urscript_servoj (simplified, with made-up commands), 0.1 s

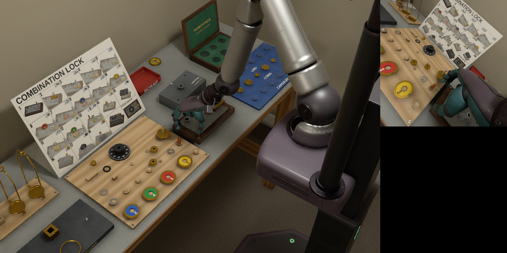R joints 15 45 12 127 -24 -27 0, 459 42 76, -1 7 -100, 96 29 1, 59, tips 15 11 125, 24 84 125, 6 84 125, -10 40 65, -21 39 58. Torso joints 791. Base. Camera -231 985 1272, 41 -57 -71, -81 -59 0
servoj([0.2625, 0.7866, 0.2063, 2.2195, -0.4105, -0.4627, -0.0016])
rq_move(99)
set_thumb([0.015, 0.011, 0.125])
set_index([0.024, 0.084, 0.125])
set_middle([0.006, 0.084, 0.125])
set_ring([-0.010, 0.040, 0.065])
set_little([-0.021, 0.039, 0.058])
set_torso([0.791])
set_base([0.000, 0.000, 0.0000])

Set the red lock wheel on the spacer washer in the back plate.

servoj([-0.0933, 0.7653, 0.1098, 2.2654, 0.0023, -0.5305, -0.0540])
rq_move(89)
set_thumb([0.015, 0.008, 0.125])
set_index([0.024, 0.085, 0.126])
set_middle([0.006, 0.086, 0.125])
set_ring([-0.010, 0.040, 0.066])
set_little([-0.021, 0.039, 0.059])
set_base([0.000, 0.000, 0.0001])
